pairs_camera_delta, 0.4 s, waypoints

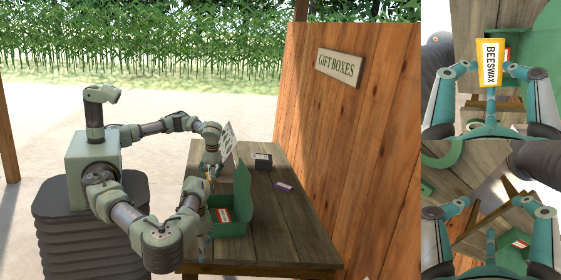R -45 374 1068, 0 92 40, -29 -39 88, 85, tips 0 -50 146, 44 25 147, -44 25 147. L 4 174 1435, -1 89 46, 80 -27 54, 50, tips 0 32 146, 28 -16 147, -31 -17 145. Base. Camera 904, 5 -93 -36

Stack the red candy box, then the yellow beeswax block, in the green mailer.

R: position x=+0 y=+0 z=+0 grip=+1 thumb thumb_x=+0 thumb_y=+0 thumb_z=+0 index index_x=+0 index_y=+0 index_z=+0 middle middle_x=+0 middle_y=+0 middle_z=+0 | L: position x=+63 y=+128 z=+0 rotation rx=+0.2 ry=-2.0 rz=-1.1 grip=-15 thumb thumb_x=+0 thumb_y=-10 thumb_z=-3 index index_x=-10 index_y=+11 index_z=-4 middle middle_x=+4 middle_y=+3 middle_z=-1
